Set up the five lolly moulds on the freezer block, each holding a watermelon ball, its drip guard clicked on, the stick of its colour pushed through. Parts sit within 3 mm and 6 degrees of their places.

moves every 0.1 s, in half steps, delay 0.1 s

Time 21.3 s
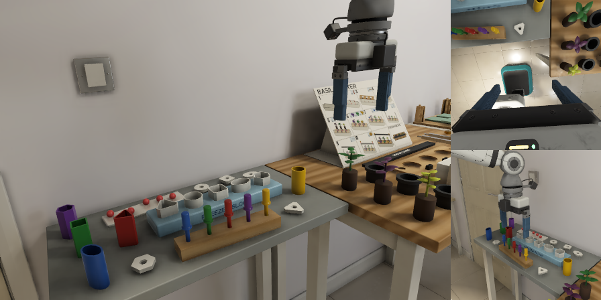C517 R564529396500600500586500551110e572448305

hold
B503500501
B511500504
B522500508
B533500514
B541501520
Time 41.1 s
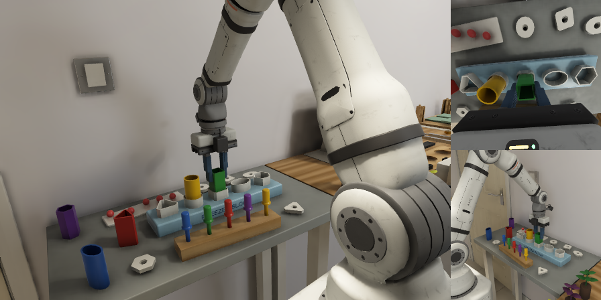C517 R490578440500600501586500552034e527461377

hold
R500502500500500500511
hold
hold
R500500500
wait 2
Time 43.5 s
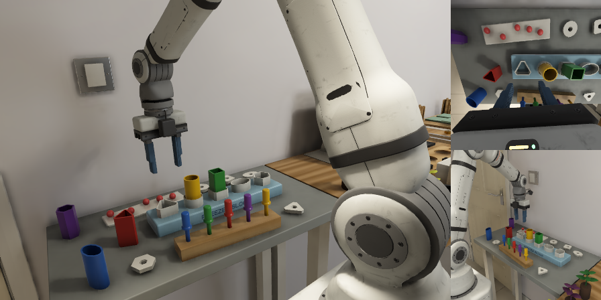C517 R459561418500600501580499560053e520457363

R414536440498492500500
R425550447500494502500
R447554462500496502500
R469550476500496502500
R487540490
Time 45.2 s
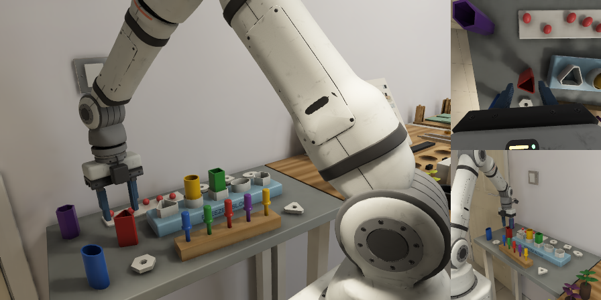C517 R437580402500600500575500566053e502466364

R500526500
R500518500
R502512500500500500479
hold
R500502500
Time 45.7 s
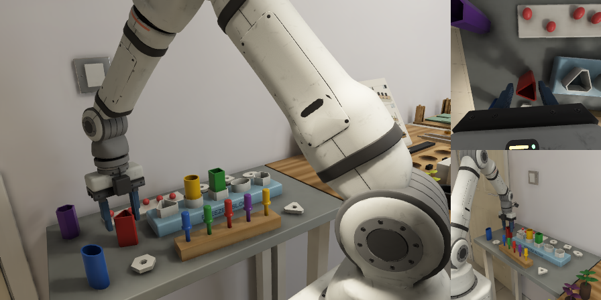C517 R437586402499600500575501566053e499468366

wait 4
R500500500500500500493
R500500500500500500504
hold
hold
R502478500500498500500
R502454502500494500500
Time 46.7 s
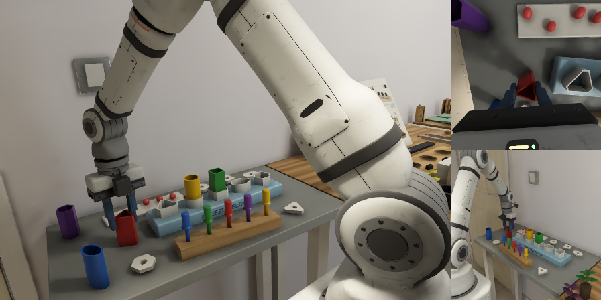C517 R437587402499600500576501566038e499468366

R511432509500486500500
R522426517500478500500
R536438532500474500500
R547456541500474500500
R559480551500474500500
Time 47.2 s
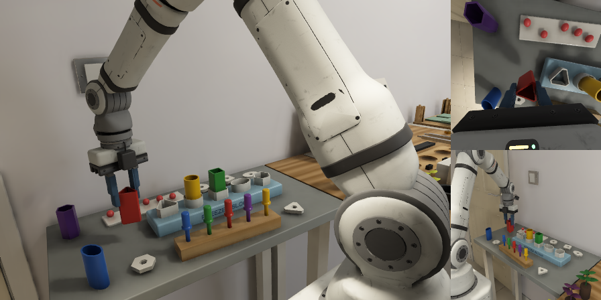C517 R442572406499600500566501575038e508462363

R561492555502476500500
R556500548502480498500
R543500537502484498500
R529500525500490500500
R518498514500494500500
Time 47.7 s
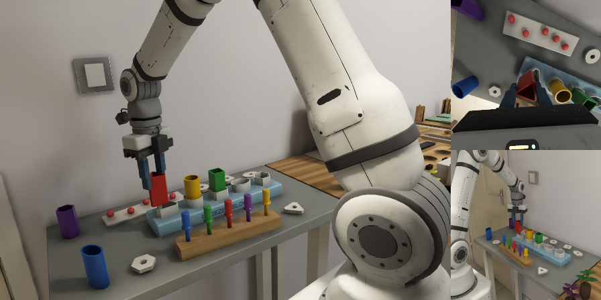C517 R455569418500600500550500586038e515460366

R507498507
R502500502
hold
hold
hold
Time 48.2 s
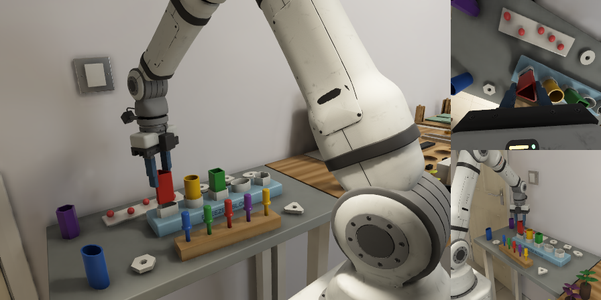C517 R457569420500600500548500588038e516460367

R500506500
R500514502
R502522502
R502522500
R500522498
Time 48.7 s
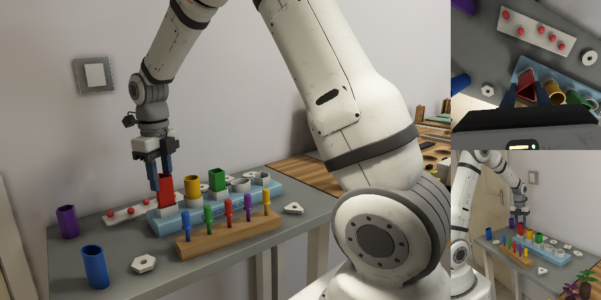C517 R458573420500600500548500588038e515461368

R498522500
R500522500
R500518500
R500510500
R500506500
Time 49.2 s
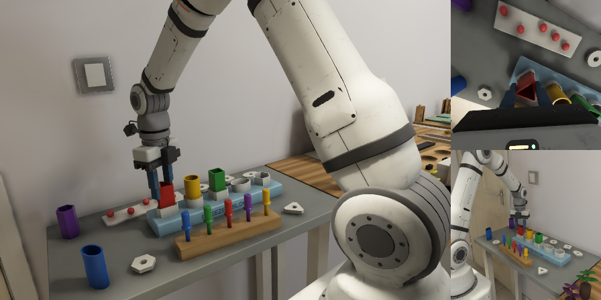C517 R457578420500600500548500588038e513462370

hold
hold
R500500500
hold
hold
hold
R500500500500500500511
hold
R500502500
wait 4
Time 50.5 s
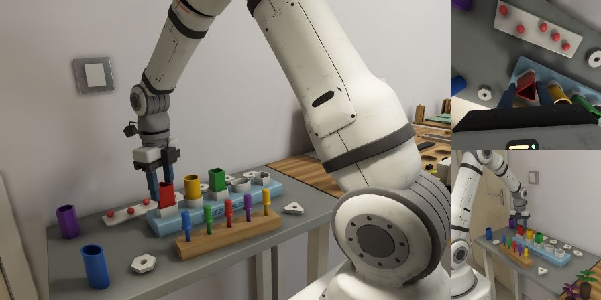C517 R457578420500600500548500588047e512463370

hold
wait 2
R500476500
R500454500
R500438496
R497440490500500500497
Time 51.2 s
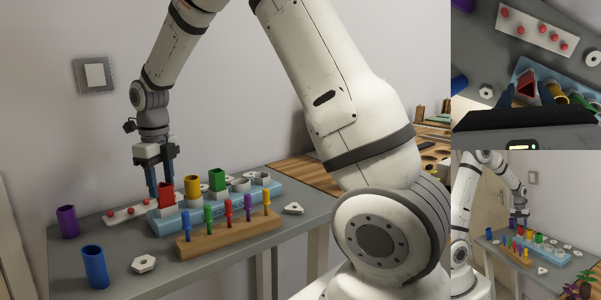C517 R457574420500600500548500588049e514461369

R487446475
R479458456500502500500
R465470430
R455480409
R449490397
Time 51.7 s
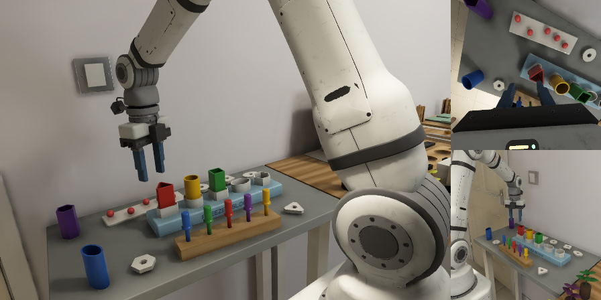C517 R453562411500600500549500587046e518457361

R449500395
R449510397
R449520399500502500500
R454536403
R459548414
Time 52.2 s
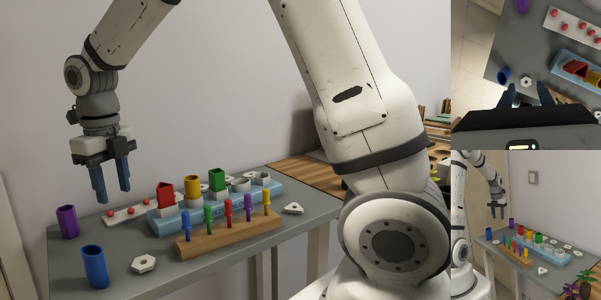C517 R441562385500600501549499587046e514457352

R470556439498500500500
R481554464
R494544485
R497530492
R500516498
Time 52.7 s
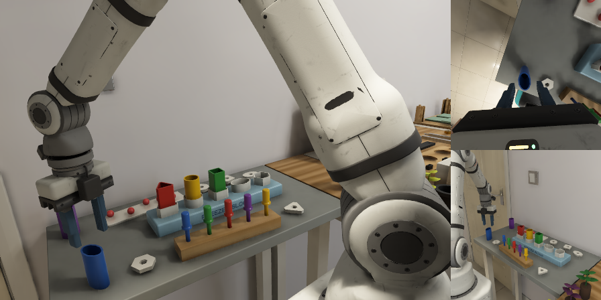C517 R434575371500600500550499587046e505460349

R500506500
hold
R500500500
hold
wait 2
R500508500500502500500
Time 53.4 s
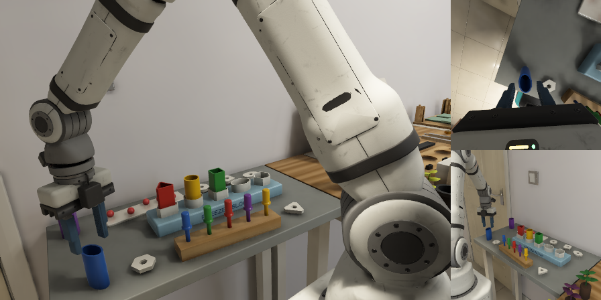C517 R434577371500600500550500587046e504461350

R498520498500504500500
R498530498
R500532498
R502530500
R502526500
